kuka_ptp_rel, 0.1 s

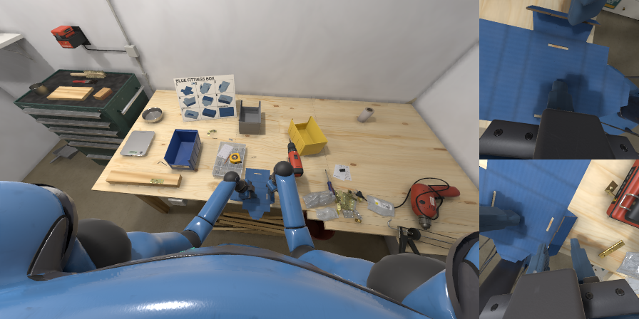R joints -12 3 102 0 -105 -23, 441 -137 898, 0 0 -100, 58 -81 0, 36. L joints -22 4 83 30 -75 -72, 431 -39 829, 1 -53 -85, -100 -2 0, 0. Torso joints 771. Base. Camera 99 7 1685, 55 6 -83, 10 -99 0

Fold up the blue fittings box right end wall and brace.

R: PTP_REL {A1 0.28, A2 -0.06, A3 0.29, A4 -0.01, A5 -0.23, A6 4.02}
